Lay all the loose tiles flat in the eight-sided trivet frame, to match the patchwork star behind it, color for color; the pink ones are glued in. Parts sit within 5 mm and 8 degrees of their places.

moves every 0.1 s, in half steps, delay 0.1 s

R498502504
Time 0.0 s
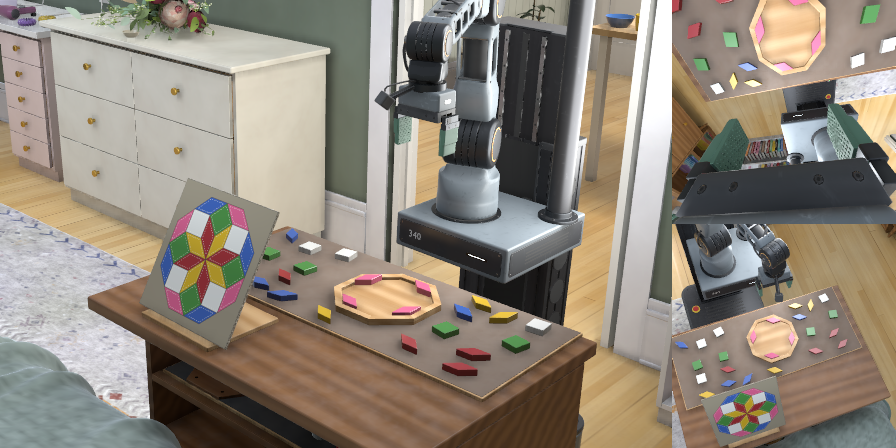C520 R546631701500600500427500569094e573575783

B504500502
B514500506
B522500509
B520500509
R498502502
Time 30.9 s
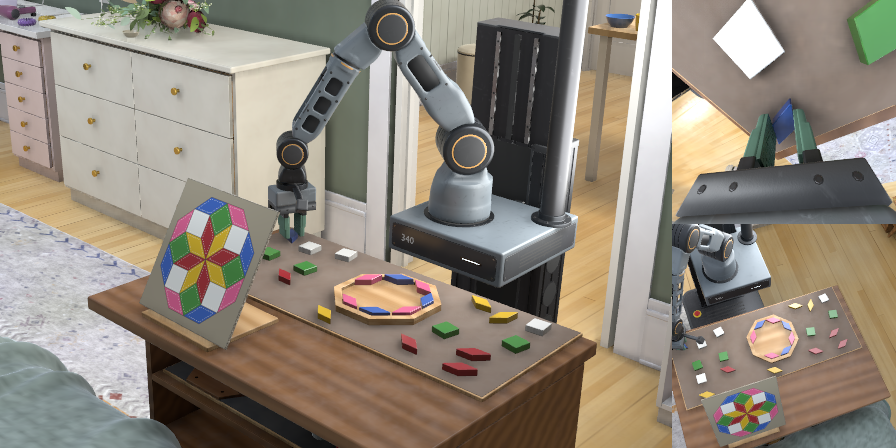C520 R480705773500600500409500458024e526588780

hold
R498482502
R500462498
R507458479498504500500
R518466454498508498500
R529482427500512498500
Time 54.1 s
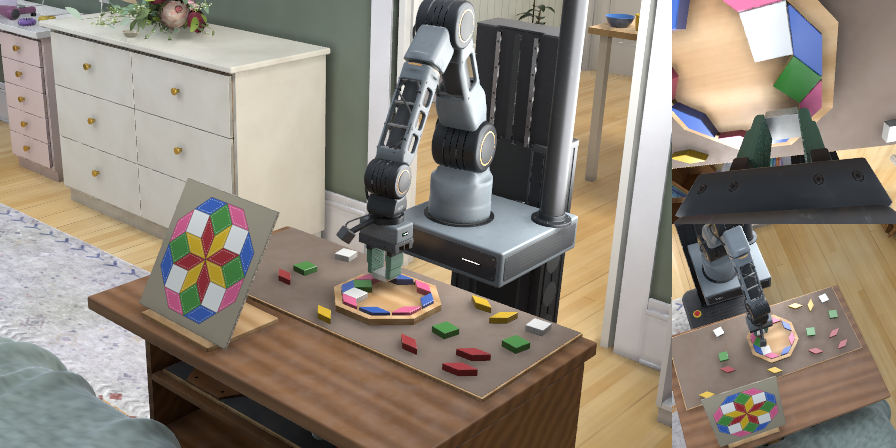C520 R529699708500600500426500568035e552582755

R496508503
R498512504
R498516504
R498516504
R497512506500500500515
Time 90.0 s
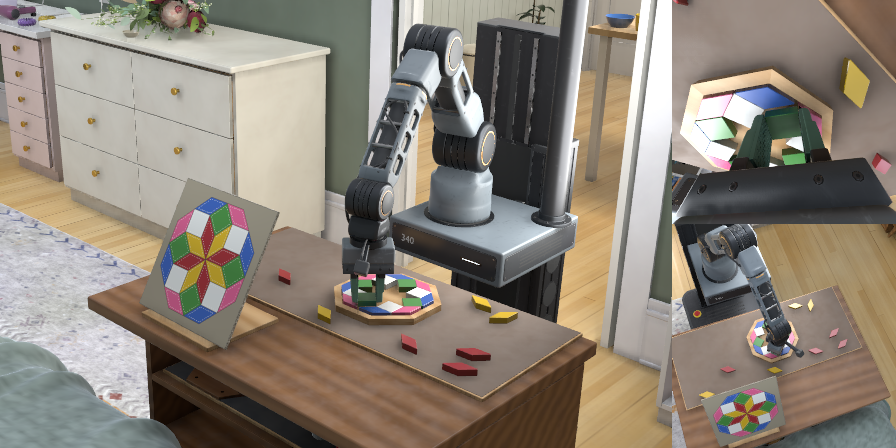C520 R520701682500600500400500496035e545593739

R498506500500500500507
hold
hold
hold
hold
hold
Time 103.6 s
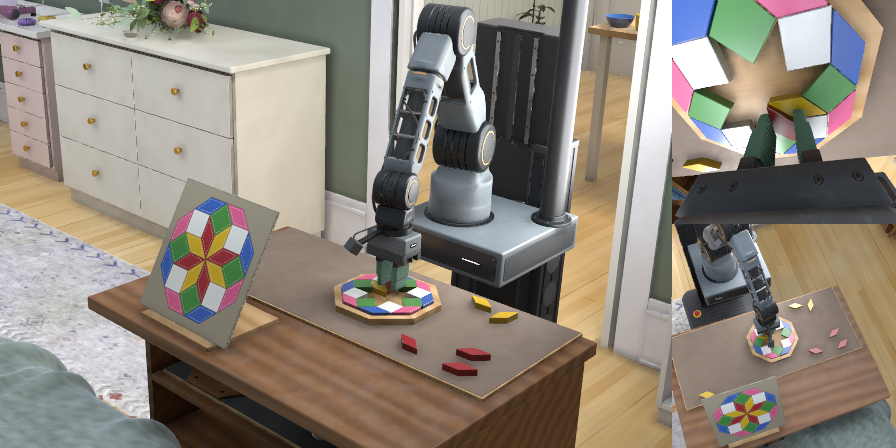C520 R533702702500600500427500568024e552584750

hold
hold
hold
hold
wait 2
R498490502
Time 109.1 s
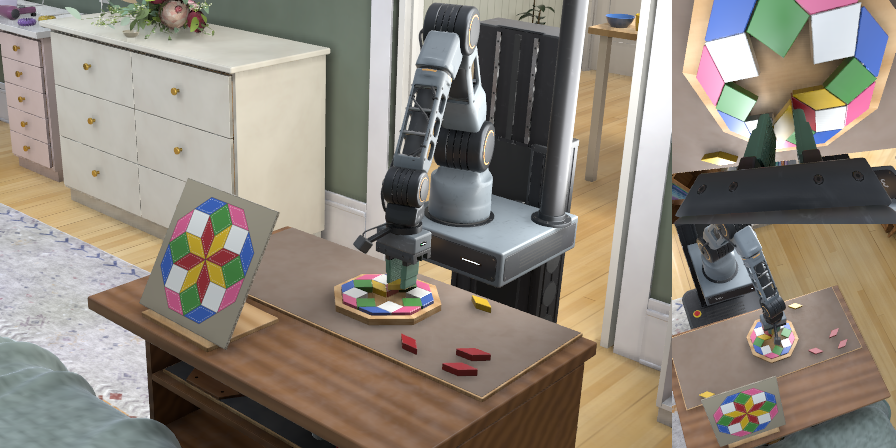C520 R537699697500600500427500568024e555584750

R498504502
R498508502
R500512502
R500514502
R500514504
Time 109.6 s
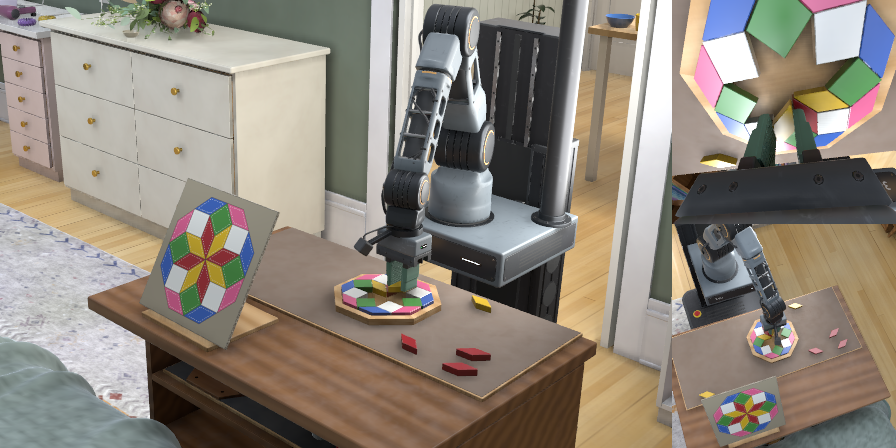C520 R538701697500600500427500568024e555584748

R500512504500498500515
R498506502498498500507
hold
hold
hold
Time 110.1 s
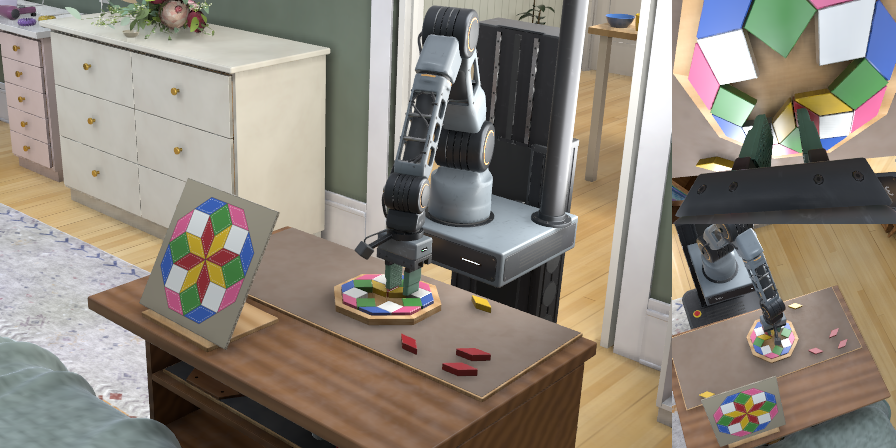C520 R538702697500600500426500568039e554585748

hold
hold
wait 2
R498490502
R500476498500502498506
R508474481500508498500
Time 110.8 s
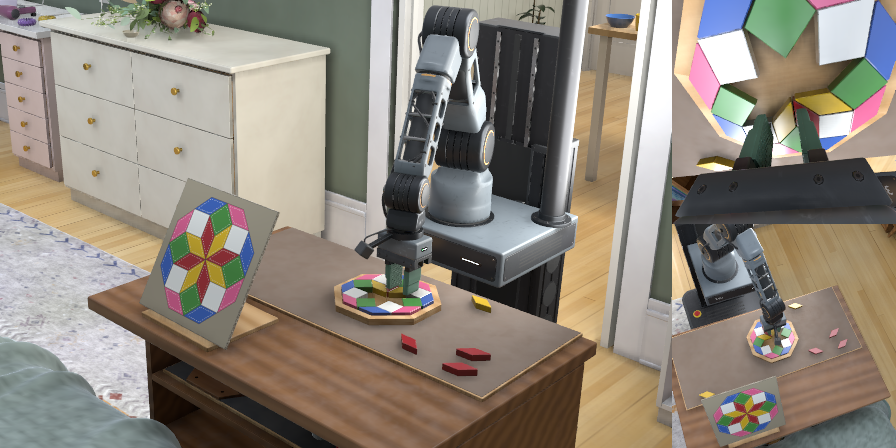C520 R538700697500600500427500568031e555584750

R518478456500518500500
R531488429500526500500
R539498412500532500500
R542504406500534498500
R544502405500536498500
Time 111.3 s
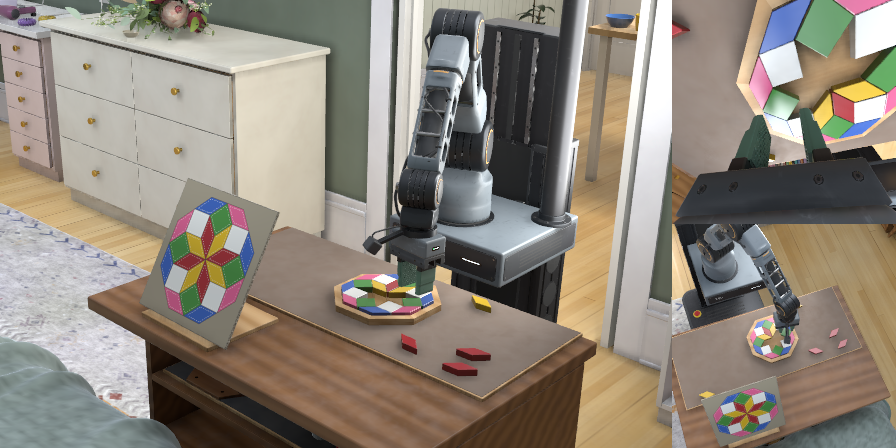C520 R546696680500600500443500582037e559588741

R544502405498536500500
R544502405498536500500
R542502404498536500500
R542504404498536500500
R539512414498532498500
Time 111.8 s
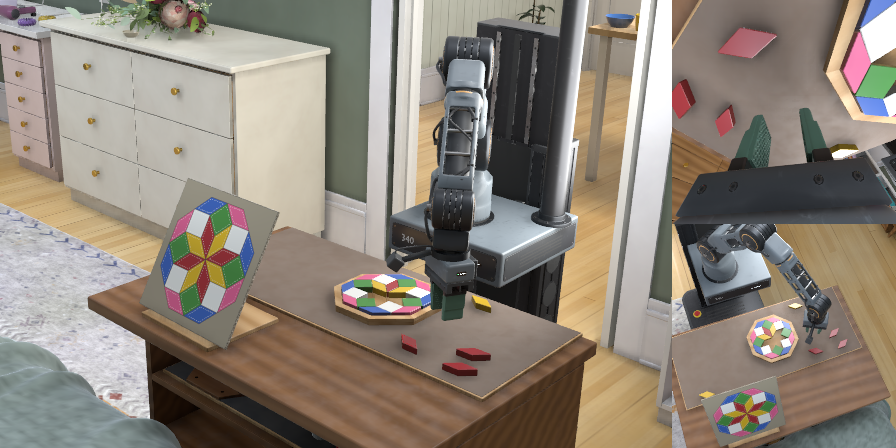C520 R558696654499600500473499596037e563600726

R533522429498526498500
R522526448498520500500
R514524467500512500500
R506514487500506500500
hold
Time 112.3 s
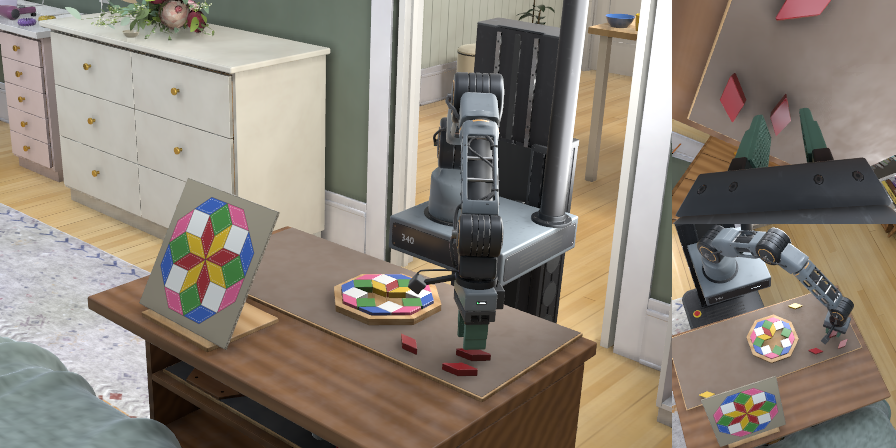C520 R565701639500600501492499600037e566612717

hold
hold
R498516502
R498528502498500498481
R500524502
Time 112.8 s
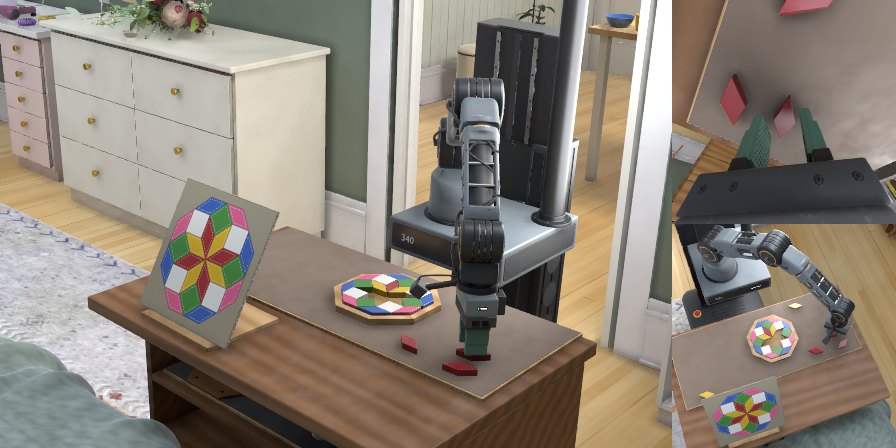C520 R566704639500600500493500600037e566613716

hold
hold
R498502504
hold
hold
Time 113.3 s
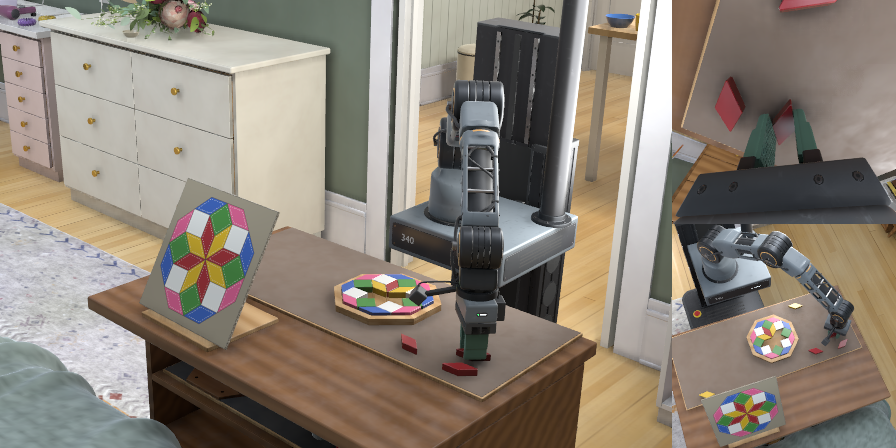C520 R566705639500600500493500600024e566613716

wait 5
R500502504
hold
hold
hold
R498480504
R497460508
R487454523
R477466543
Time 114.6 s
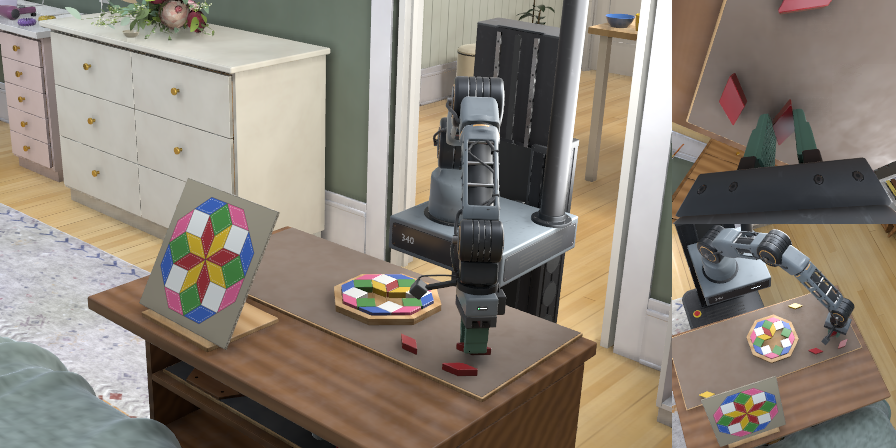C520 R565700640500600500493500600024e565608719

R464480566
R456494581500502500500
R453502589
R453502589502502500500
R453500589
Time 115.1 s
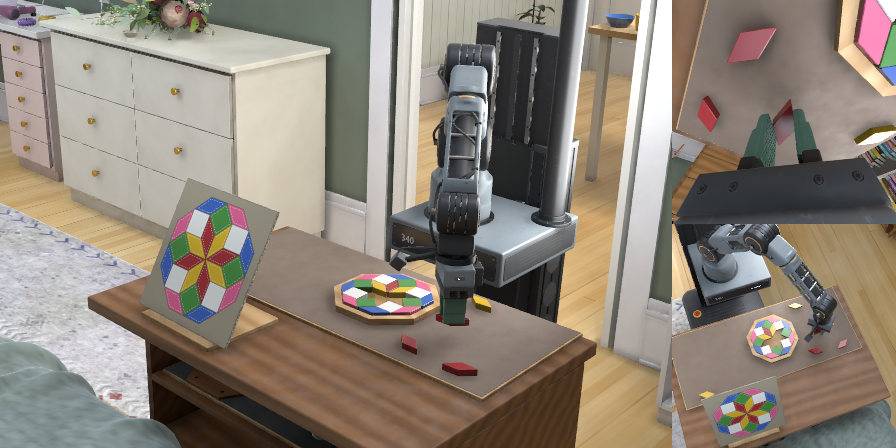C520 R555696659500600499494501600024e561595732

R451502589
R451502589500502500500
R453504589
R456508581502502500500
R461514568502502500500
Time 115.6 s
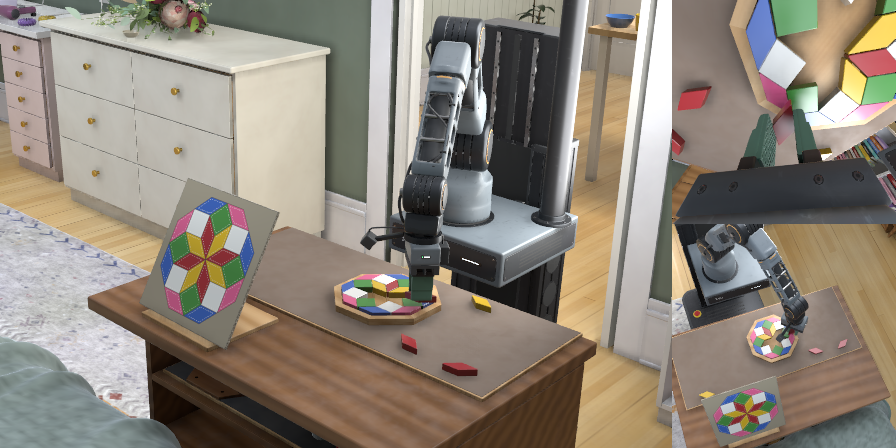C520 R543696682500600499495501600024e557586744

R472516549
R482514532
R490508517
hold
R498502502
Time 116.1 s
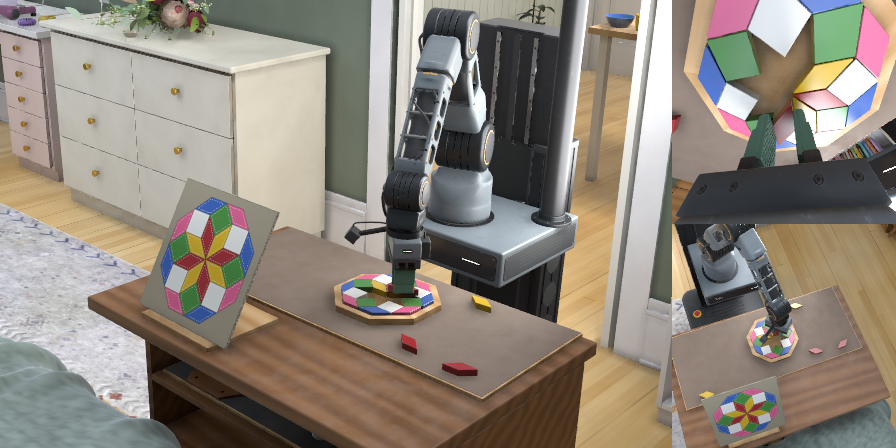C520 R537699691500600500496500600024e555585747

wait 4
R498502500
hold
hold
hold
R498504502
R498506502
R500512502500498500500
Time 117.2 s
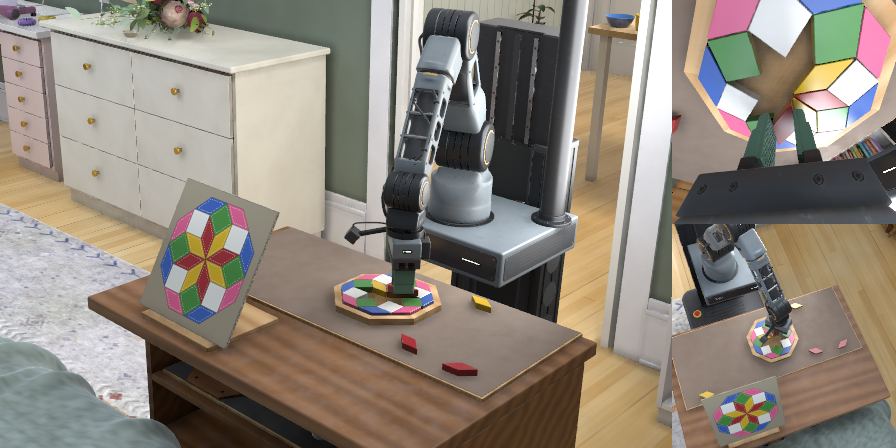C520 R537699691500600500496500600024e555586746

R500514502
R500514502
R500510500500500500514
R500506500500500500507
hold
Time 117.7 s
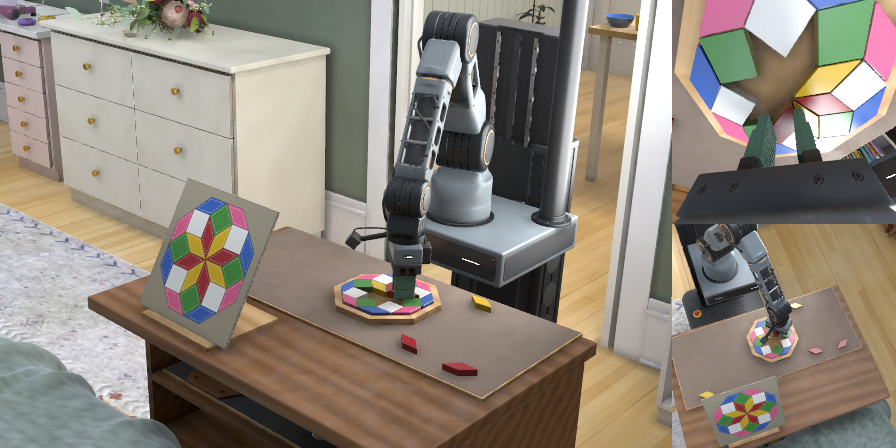C520 R538702691500600500495500600024e554587744

hold
hold
hold
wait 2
R498490502
R498476500500500498506
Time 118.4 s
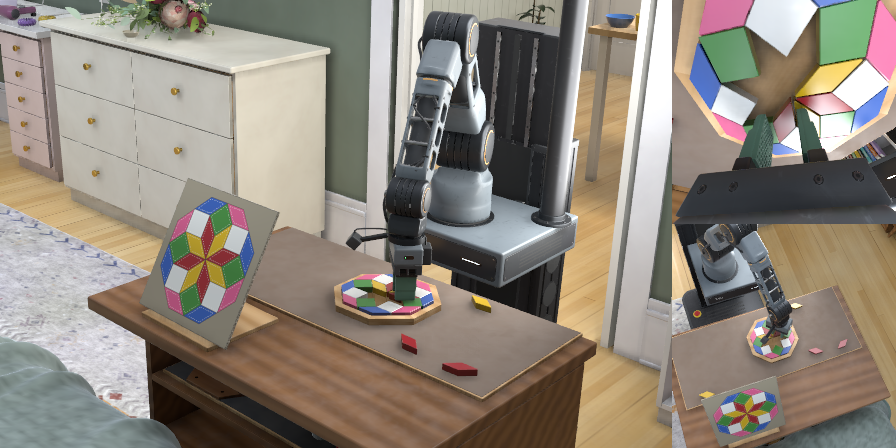C520 R538701691499600500495500600031e555586745

R504472482
R511478459
R518490434
R522498418
R525502410
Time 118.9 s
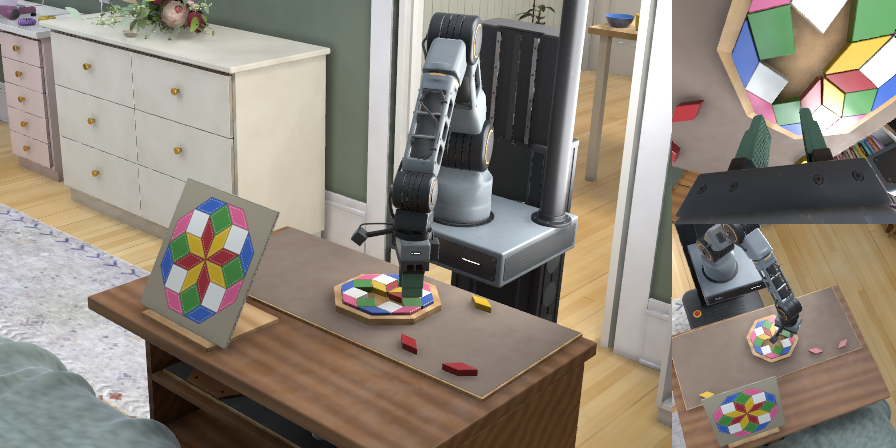C520 R542696677500600500495500600037e556589740

R525502410
R525502410
R525502410
R527502411
R525502410
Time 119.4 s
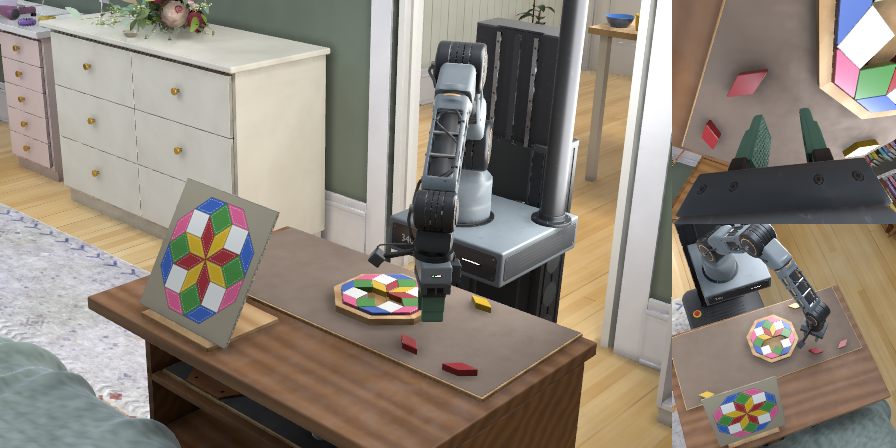C520 R550696653500600501495499600037e559601726

R525502410
R525506414498498500500
R524514420
R518522434
R512526455
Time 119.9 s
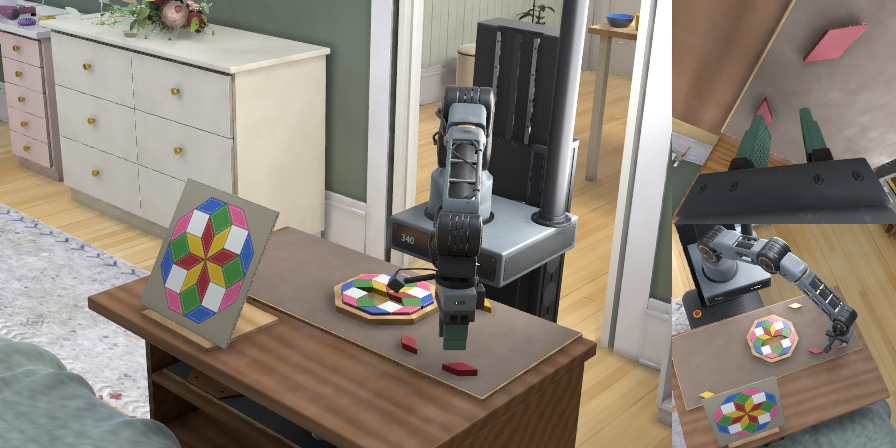C520 R557698630500600501494499600037e562620713

R507522477
R503514492
hold
hold
hold
R500516504
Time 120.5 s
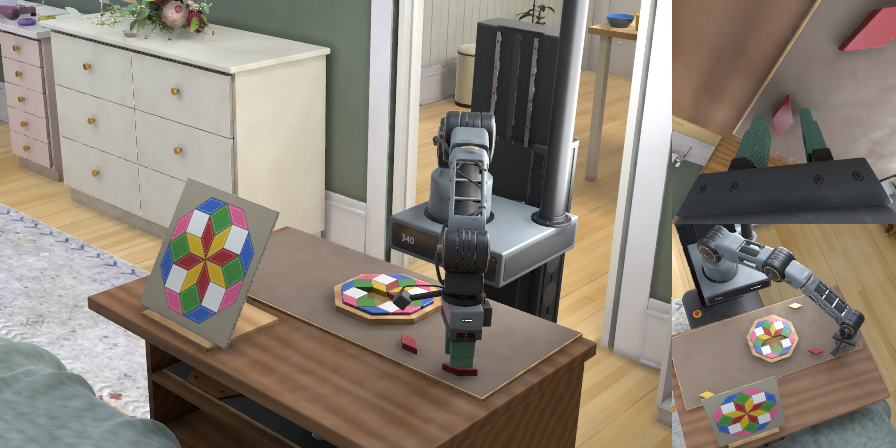C520 R558701626500600500494500600037e562627710

R502526502500498500500
R501522504
R499508506
hold
R499504506500500500481
